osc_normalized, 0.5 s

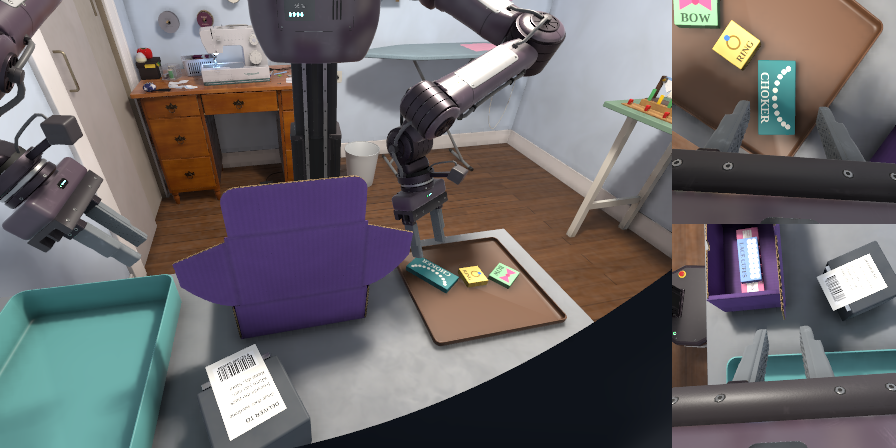R 625 -271 1060, -7 57 -82, 99 12 0, 30. L 475 206 908, 32 24 -92, 61 -79 1, 65. Base. Camera 1003 -33 1371, -79 8 -60, 9 100 1

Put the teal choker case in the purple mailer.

[0.000, 0.000, 0.000, 0.000, 0.000, 0.000, 0.45, -0.009, 0.045, -0.029, -0.002, 0.000, 0.090, -0.19, 0.000, 0.000, 0.000]
